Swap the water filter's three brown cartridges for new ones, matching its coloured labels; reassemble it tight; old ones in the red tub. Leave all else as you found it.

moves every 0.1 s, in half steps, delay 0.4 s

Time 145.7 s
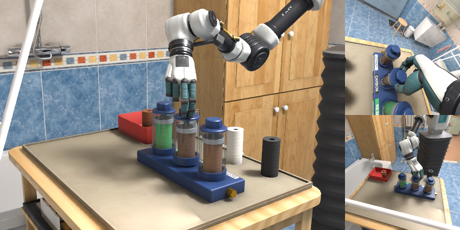C515 R512565504500600500483500401049t515515624i523579625m506579625r490540564l478540557e568538582

R502498500502618500500
R502498500502618500500t500505500i500492500m500495500l501499501
R504498499502618500500i500490500
R504496499502610501500t500505500i500495500m500495500
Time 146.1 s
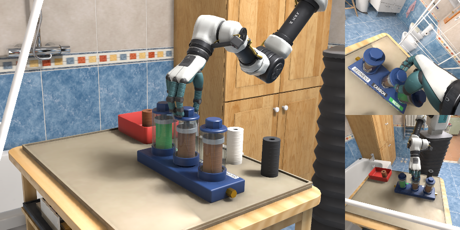C515 R512565504500600499425500434049t515515624i523579625m506579625r490540566l478540558e577545577

R504496499504586501500t500504500i500499500m500495500
R504496501502558500500t500504500i500501500m500495500
R504496501t500504500
R504496501500498500500i500498499m500499499
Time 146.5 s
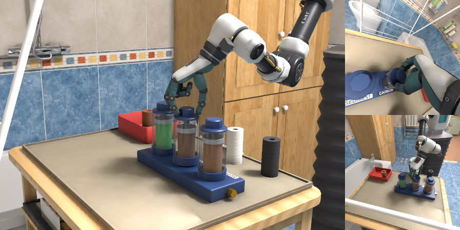C515 R512565504500600499402500518039t515519624i524572626m506574625r490540566l479539559e589544554

R504496499502470500500t502520495i499489498m500491497r500500498l500501498
R502496501502446500500t502525492i499486497m500488495r500500497l501500497
R502496500500416500500t502527491i499486497m500487495
R502496500500394500500t502528490i498485496m500486495r500500497l501500497
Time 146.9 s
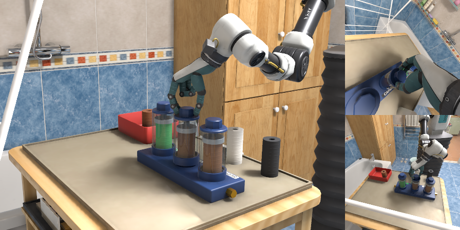C515 R512565504500600499409500542035t515522625i524573625m506571626r490540566l479539559e588541549

R502496500498384500500r500500497
R502496500498384500500t502525492i498487497m500488496l500500498
R504496499500384500500t502524492r500500497l500500498
R504496499500382500500t502522493i499488497m500489496l500500498
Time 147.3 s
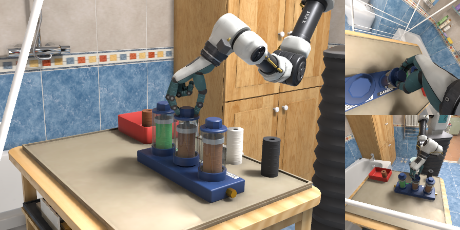C515 R512565504500600500400500499030t515525624i524570625m506569625r490540563l479539557e588545556

R504496499500384498500t502521493i499489497m500490496r500501497l500501498
R506496499500390498500t501518495i499490498m500492497l500501498
R506496499500392498500t501515496i499492498m500493498r500501498
R506496499500392498500t501517496i499491498m500492498r500501498l500501499
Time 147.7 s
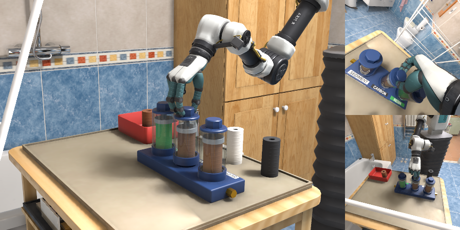C515 R511564504499600501439500420030t515525624i524570625m506569625r490540560l479539553e576544578

R506496500500394498500t501511498i499494499m500495499
R504496501500398500500t502515496i499492498m500493498r500501499l500501499
R504496501498410500500r500502499
R506496500498428500500t502517495
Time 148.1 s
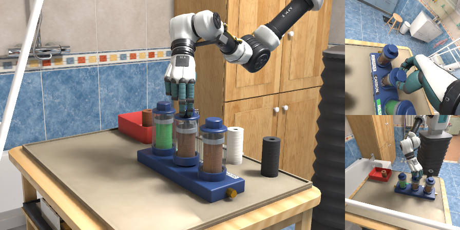C515 R511564504500600501501501400031t515524624i524570625m506570625r490541557l478540552e567537581

R507496502500452500500t502521494i499490498m500491497
R507494502500476500500t502527492i498487497m500488496
Rt503533488i498485495m500486494
Rt504534487i498484495r499500500
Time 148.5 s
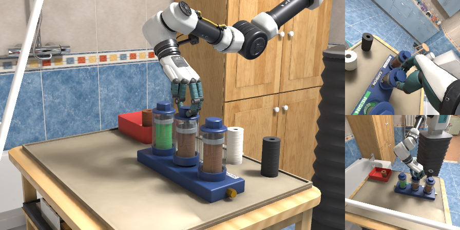C515 R511564503500600500562500421031t515523624i524570625m506569625r490542556l478542551e560525565

Rt504531489i498486496m500487495
Rt503523494i499490498m500491497
R506496500500504502500t501508498i500496499m500497499r501500500
R506496500500510502500t500499500i500501500m500501500
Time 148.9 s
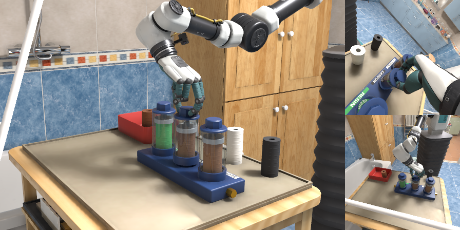C515 R511564503501600500574499432030t514524624i523569625m506568625r490543556l478542551e559519558

R504496501500528502500t500497500i500503500m500503500
R502496501500550500500t501496500i500505500m500505500
R502498501500576500500t502494500i500508500m500508500r499500503l500499503
R502496501500594500500t502494500i500506500r499499504
R504496501500604500500t501496500r500498507l501498506
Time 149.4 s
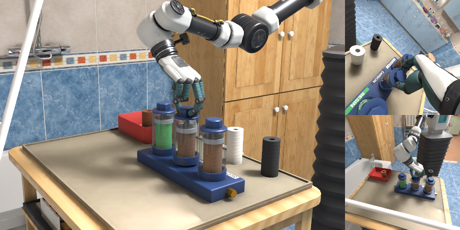C515 R512564503500600500571500429033t513521624i524570625m506570625r491543556l478542551e560521561

R504496499498606500500t500499500r500499504l501499503
R504498499498610500500r500501503l500500502
R503496497500612500500r500500502l500500502
R504496499500614500500
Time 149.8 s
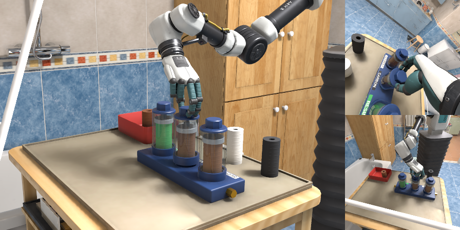C515 R512564504500600501533501405046t515516624i524577625m506577625r490542558l478541553e562530573

R504496499500616500500
R502498500500618502500r500500502l500500502
R502498500502616501500t500503500i500498500m500498500r500499502
R504498499502614500500t500505500i500496500m500496500
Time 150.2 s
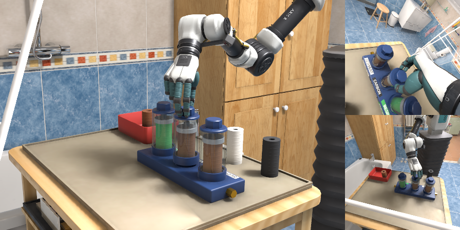C515 R512564504500600500459500409048t515515624i524578625m506578625r490542563l478540556e571541581

R504498499502616500500t500505500m500496500l501500501
R504496499504600499500t500504500i500496500m500496500
R504496499504574499500t500504500i500496500m500496500
R504496501502542500500i500496500m500496500
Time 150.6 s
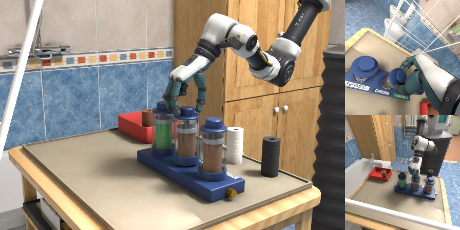C515 R512564504500600499406500466047t515515624i524578625m506578625r490541565l478539559e585547567

R502496501502514500500t500504500i500496500m500496500
R504496501500484500500i500499500m500499500
R504496501500458500500t502523494i499490498m500490497r500500498l500500498
R504498501500430500500t504540484i498481494m500481492r500500497
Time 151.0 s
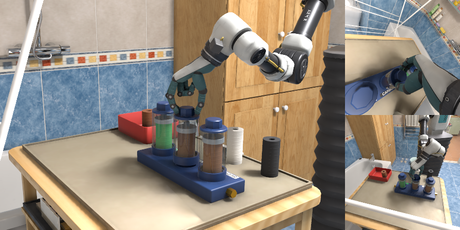C515 R512564503500600500407500536036t515521624i524572625m506572625r490540566l479539560e588541549

R502496501500406500500t504543480i497478493m500478491l500500497
R502496501500390500500t503543480i497477492m499476490r500500497
R500496502500384500500t503540482i497478493m499478491r500500497l501500498
R500496500498384500500t501533487i498482495m499482493l501501498
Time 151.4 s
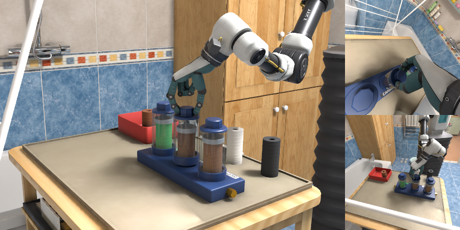C515 R512564503500600500402500521030t516525624i524570625m506571625r490540565l479539559e588544555

R502496500498384500500t500526491i498487497m500486495r500500497l501501498
R502496500498386500500t499519495i498491498m500490497l500500498
R502496500500388500500t498513497i499494499m501493498r500500497l500500498
R502496500500390498500t497508498i499496499m501495499l500500498
